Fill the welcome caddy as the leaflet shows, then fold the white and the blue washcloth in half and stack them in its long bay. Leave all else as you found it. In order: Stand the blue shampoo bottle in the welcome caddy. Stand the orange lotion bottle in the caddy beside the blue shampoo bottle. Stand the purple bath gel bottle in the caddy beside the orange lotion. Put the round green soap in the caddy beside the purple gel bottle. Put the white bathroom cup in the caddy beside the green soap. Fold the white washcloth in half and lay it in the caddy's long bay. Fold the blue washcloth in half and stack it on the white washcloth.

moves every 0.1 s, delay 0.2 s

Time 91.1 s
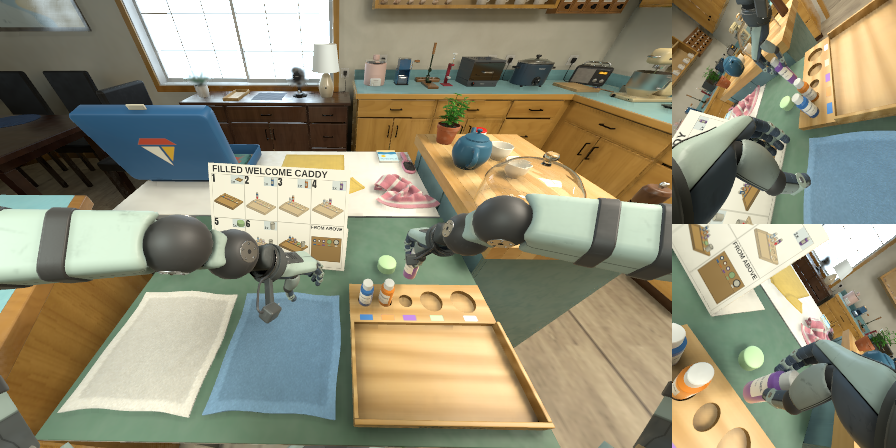C541 R550613341500600500488500599024t513521604i517556605m504559606r489550602e601538277 L486607319501600500425501434047t513491604i517431606m503431606r489431602e408532276 E500542

R494518484
R496515493
R498509497
hold
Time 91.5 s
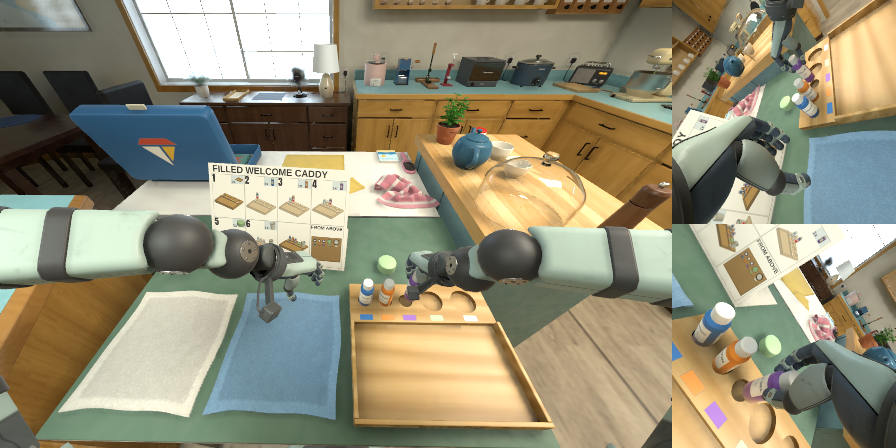C541 R549620331500600500487500599024t513521604i517556605m504559606r489550602e604539275 L486607319501600500425501434047t513491604i517431606m503431606r489431602e408532276 E500542

hold
R500499499
Rt500520494m500491497
R498501500
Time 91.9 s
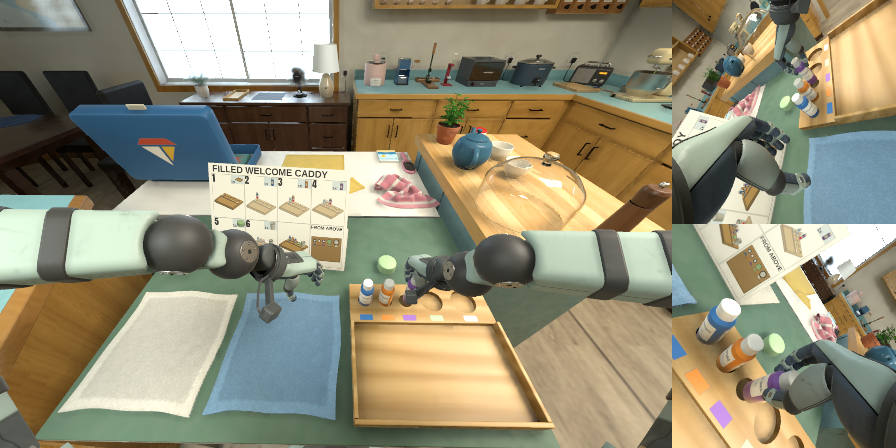C541 R549622331500600500487500599024t513521604i517556605m504559606r489550602e603539276 L486607319501600500425501434047t513491604i517431606m503431606r489431602e408532276 E500542

R496503500
R495503500
R496503500
R498504500
R499505499
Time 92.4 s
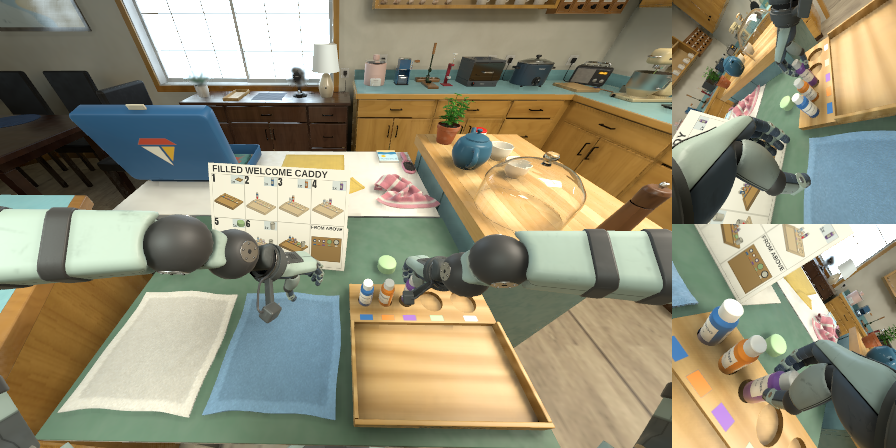C541 R547623331500600500487500599024t513521604i517555605m503559606r489550602e602539278 L486607319501600500425501434047t513491604i517431606m503431606r489431602e408532275 E500542

R500505499
R500505499
R500505499
R500505499
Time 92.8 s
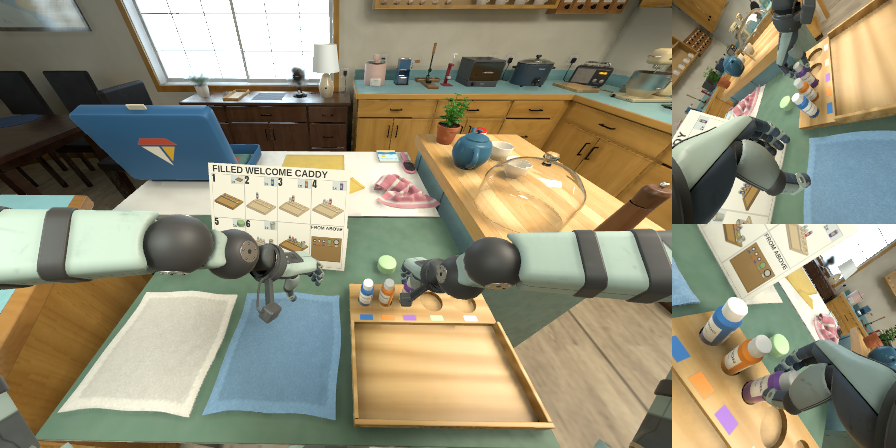C541 R547626331500600500487500599024t513521604i517555605m503558606r489550602e601540279 L486607319501600500425501434047t513491604i517431606m503431606r489431602e408532276 E500542

R500505499
R500505499
R500499499
hold
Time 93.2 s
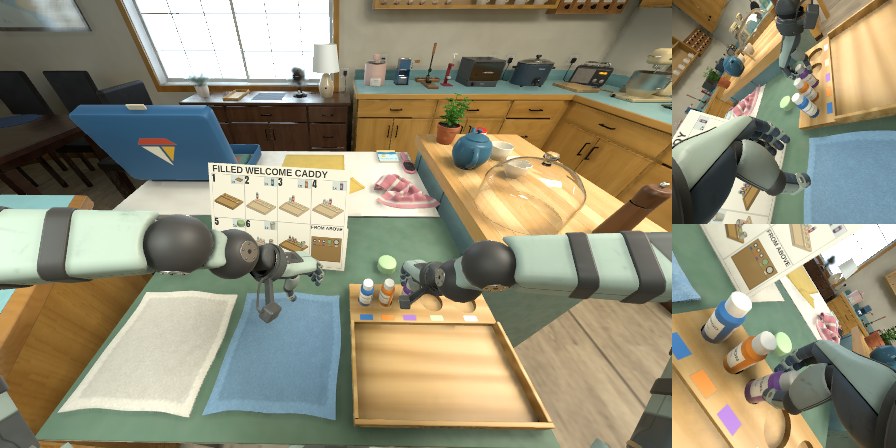C541 R547628331500600500487500599024t513520604i517555605m503558605r489550602e601541280 L486607319501600500425501434047t513491604i517431606m503431606r489431602e408532276 E500542

hold
Rt499520494m501492498r501498500
hold
hold
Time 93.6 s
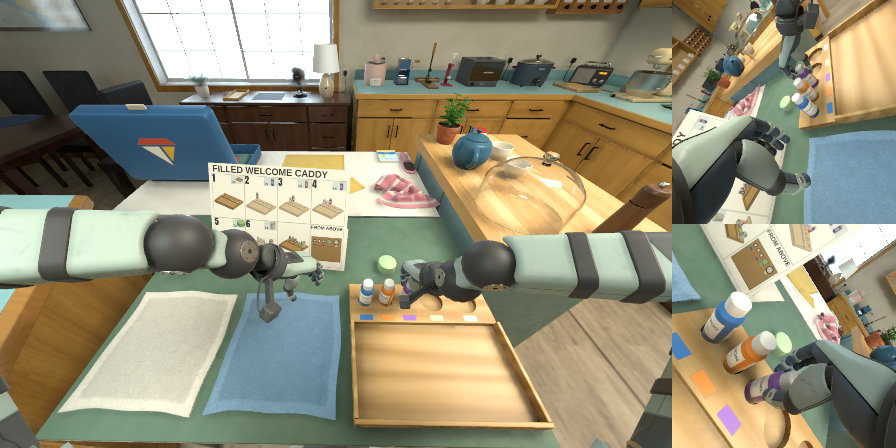C541 R547627331500600500487500599024t513520604i517555605m503558605r489550602e601541280 L486607319501600500425501434047t513491604i517431606m503431606r489431602e408532276 E500542

Rt499519494i500490497r500499499
Rt499509498i500495499m500496499r500499500
Rt501500500i499500500m499500500r499500500
Rt500499500i500501500m500501500r500501500
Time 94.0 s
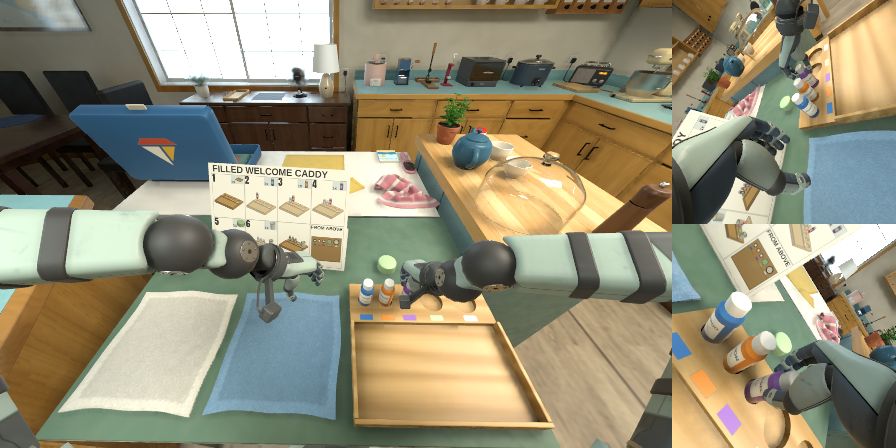C541 R547627331500600500487500599024t513520604i517555605m504558606r490550602e601541280 L486607319501600500425501434047t513491605i517431606m503431606r489431602e408532276 E500542

Ri500501500
Rt500500499i500501500m501501500r501502500
Rt500499500i500502500m500502500r500502500
Rt500496500i500506500m500505500r500507500
Rt500492500i500510500m500508500r500512500
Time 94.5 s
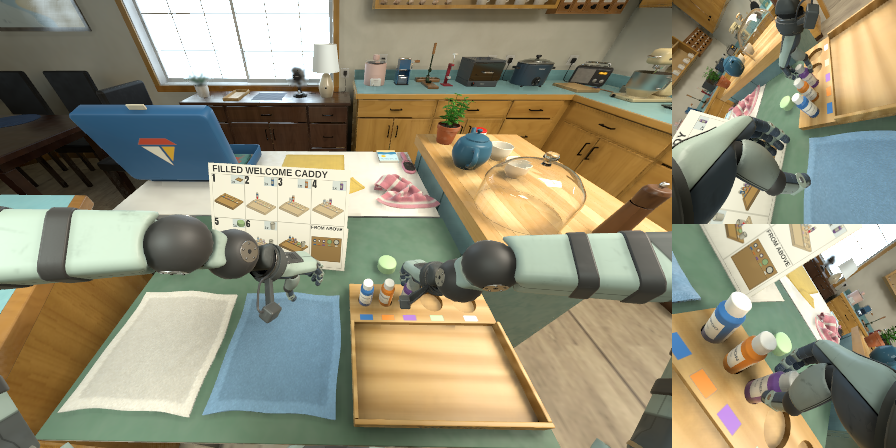C541 R547627331500600500487500599028t513518604i517557605m503560606r489551602e601541280 L486607319501600500425501434047t513491605i517431606m503431606r489431602e408532276 E500542

Rt500492500i500510500m500508499r500516500
Rt500495500m500504499
Rt500499500r500506500
hold
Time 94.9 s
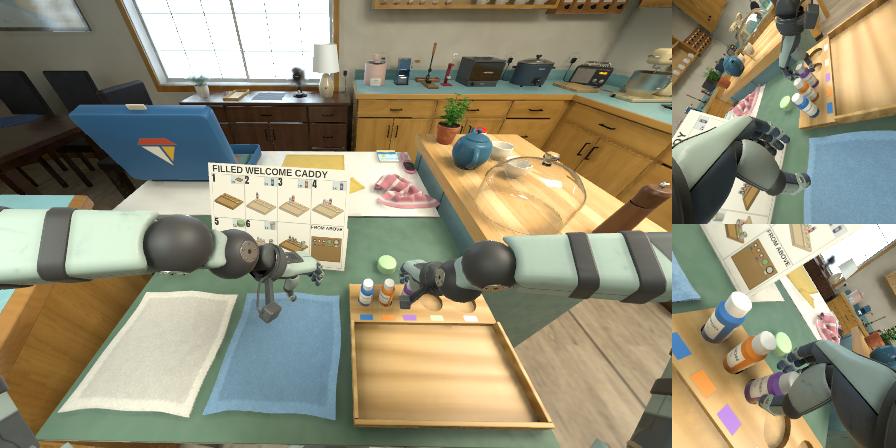C541 R547627331500600500487500599043t513511604i517566606m503567606r489563602e601541280 L486607319501600500425501434047t513491605i517431606m503431606r489431602e408532275 E500542

hold
R500497499
R500486499
R500473499t500499500i500501500m500502500r500502500
R499464501t500495500i500505500m500505500r500505500
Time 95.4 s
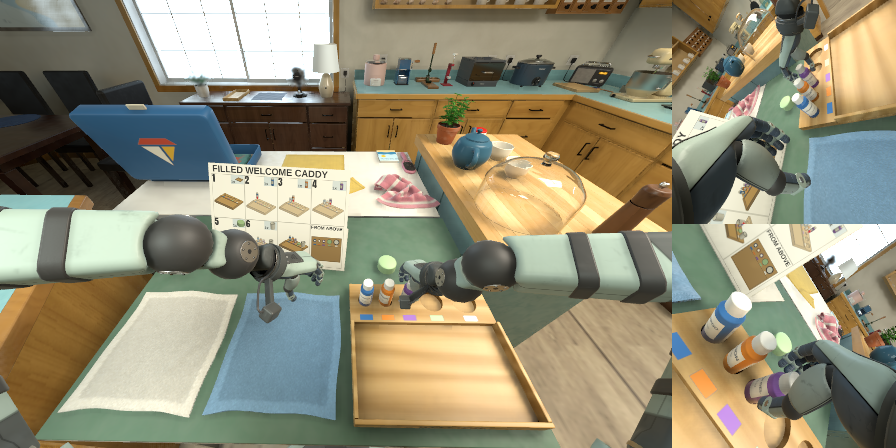C541 R547627331500600500487500599046t513510604i517569606m503568605r489569602e601541280 L486607319501600500425501434047t513491604i517431606m503431606r489431602e408532275 E500542

R498462505500501500500t500492500i500508500m500508500r500508500
R495470518500502500500t500489500i500510500m500510500r500510500
R491482531500503500500t500490500i500509500m500510500r500510500
R489499541499506500500i500506500
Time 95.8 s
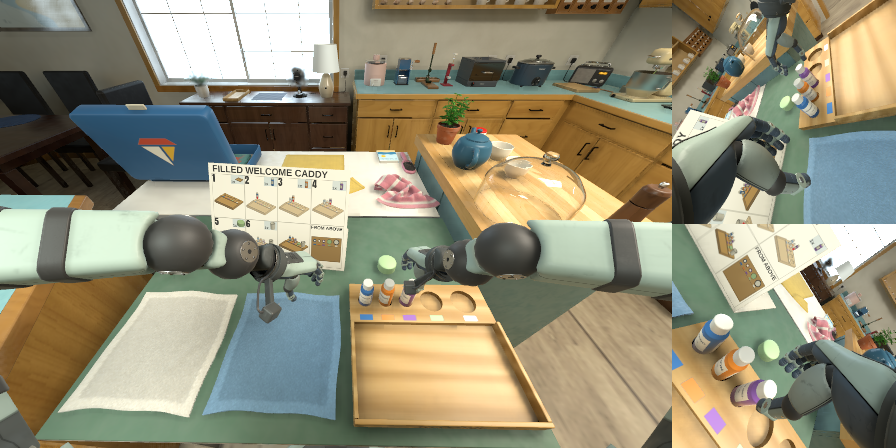C541 R547614332500600500487500599054t513506604i518573606m503573605r489573602e601535274 L486607319501600500425501434047t513491604i517431606m503431606r489431602e408532276 E500542

R489512545500510500500e469507535
R491526540500514500500
R494533531501517501500
R496533523501517500500
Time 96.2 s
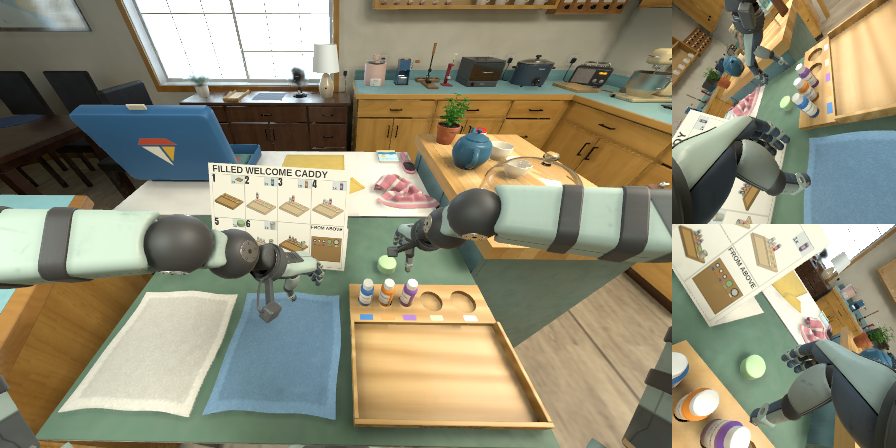C541 R543613348500600499496501600074t513496604i518582606m503583605r489583602e591534283 L486607319501600500425501434047t513491604i517431606m503431606r489431602e409532276 E500542

R497528518501516500500
R498521512501513500500
R499513507501509500500
R499505503
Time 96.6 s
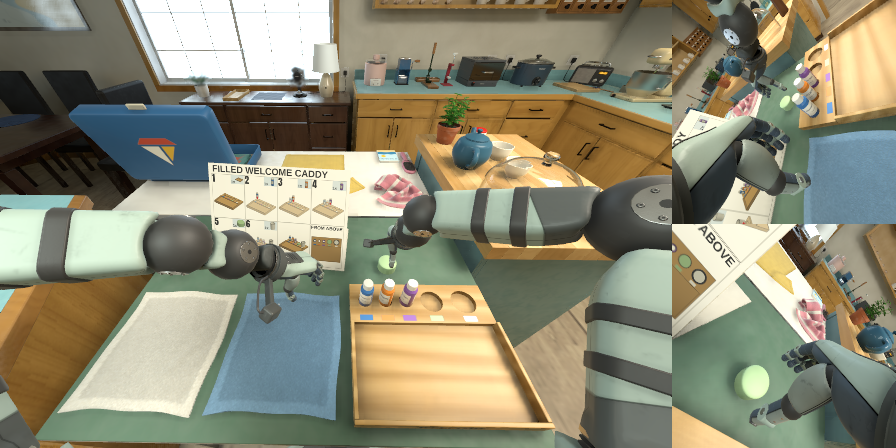C541 R541626359500600500519500598074t513496604i518582606m503583605r489583602e578540295 L486607318501600500425501434047t513491605i517431606m503431606r489431602e409532275 E500542

R500501500500501500500
hold
hold
R499511500
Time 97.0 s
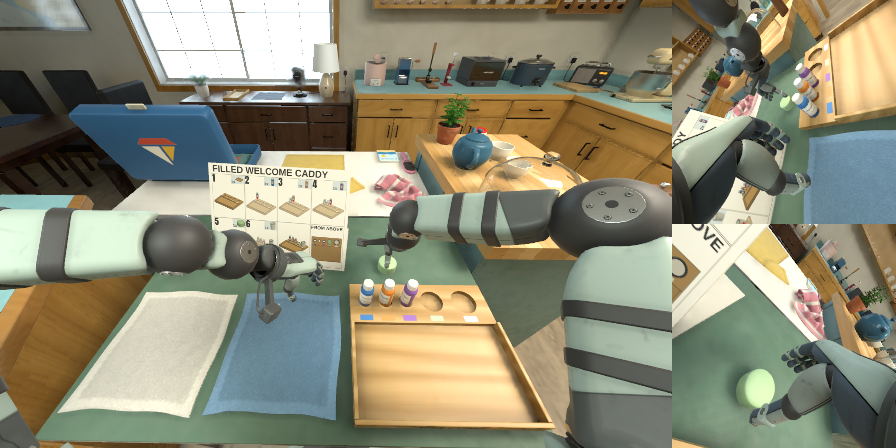C541 R540630361500600500527500596074t513496604i518582606m503583605r489583602e575542298 L486607318501600500425501434047t513491605i517431606m503431606r489431602e409532275 E500542

R497523501
R497525501
R499518500
R500509499
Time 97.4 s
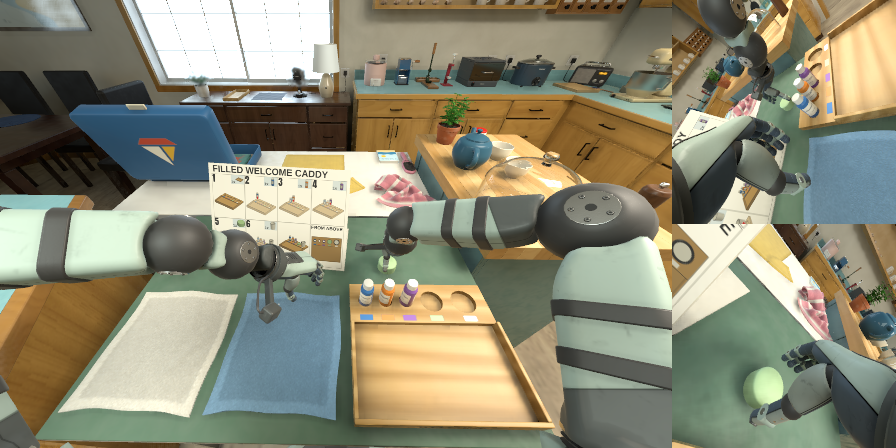C541 R540636361500600500527500596074t513496604i518582606m503583605r489583602e574545300 L486607318501600500425501434047t513491604i517431606m503431606r489431602e409532275 E500542

hold
hold
Rt500502500m500498500r500499500
Rt500506500i500496500m500494500r500496500
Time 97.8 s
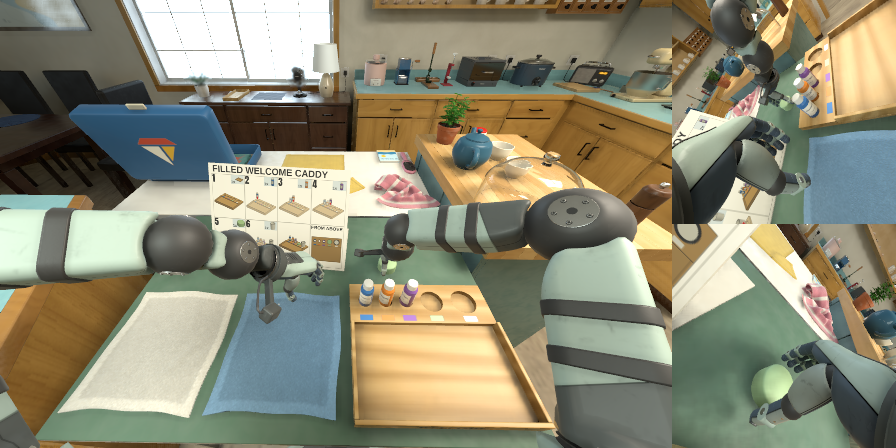C541 R540639361500600500527500596074t513496604i518582606m503583605r489583602e573548301 L486607318501600500425501434047t513491604i517431606m503431606r489431602e409532275 E500542

Rt500509500i500492500m500491500r500492500
Rt500510500i500490500m500490500r500490500
Rt500511500i500490500m500489500r500489500
Rt500511500i500490500m500489500r500489500
Rt499509500i500490500m500501500r500490500
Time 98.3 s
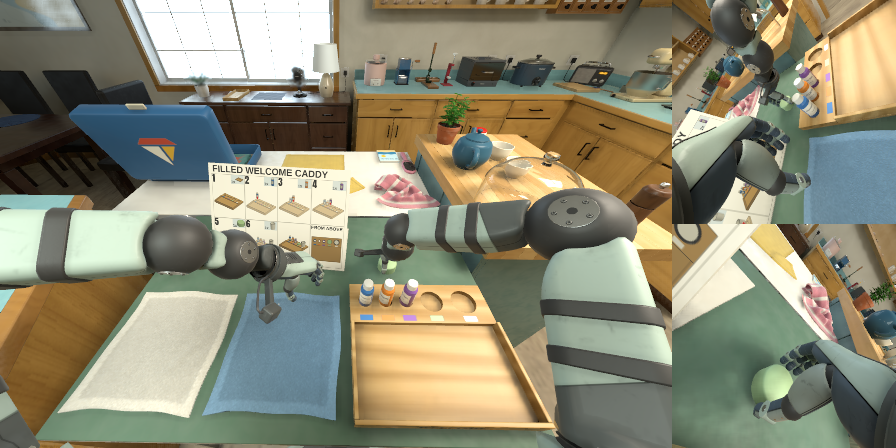C541 R540639361500600500527500596058t513504605i518575606m503574605r489576602e573548301 L486607318501600500425501434047t513491604i517431606m503431606r489431602e409532275 E500542

Rt500504500i500501500m500500499r500498500
Rt500512499i500500499m500497499
R501500499t501519497i500495499m500494499
Ri500492499r500497499
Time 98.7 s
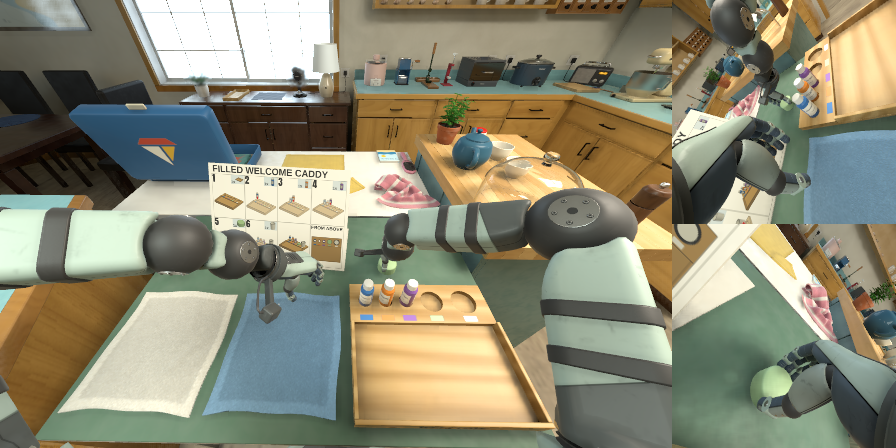C541 R540639361500600500527500596047t513510605i518567606m503571605r489565603e573548301 L486607318501600500425501434047t513491605i517431606m503431606r489431602e409532275 E500542

Rt500519496i500488499m500490499r500496499
Rm501489499
Rt500519496r501496500
hold
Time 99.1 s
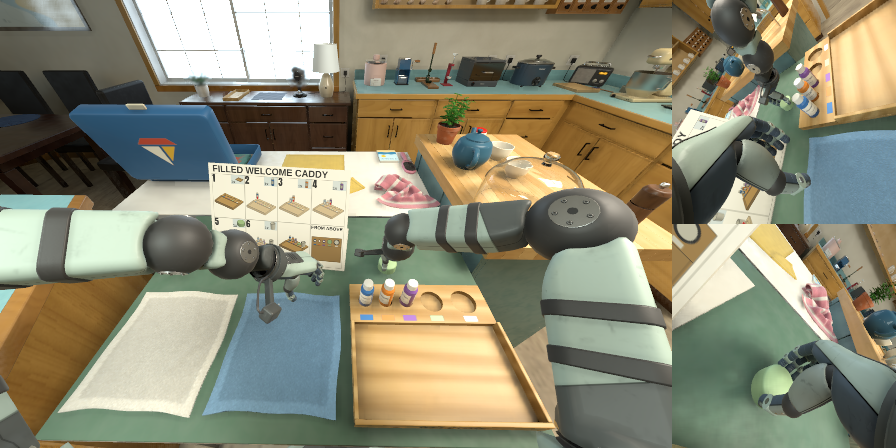C541 R540639361500600500527500596044t514513605i518568605m503571605r489566602e573548301 L486607318501600500425501434047t513491604i517431606m503431606r489431602e409532275 E500542

R500498498
R500491498
R502483497500499500500
R508479492500495500500
